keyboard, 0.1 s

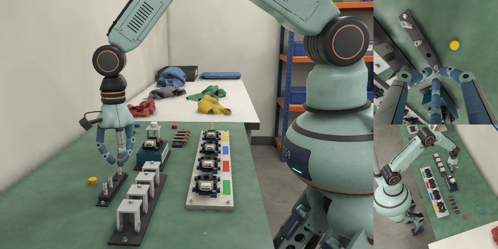R -182 306 775, 1 100 -1, -41 1 91, 18, tips 0 -17 147, 15 9 146, -15 9 147. Base. Camera 364, 0 27 96, 100 2 0

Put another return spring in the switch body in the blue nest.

> f5 s1 x5 thumb 0 5 0 index -4 -2 0 middle 4 -3 0
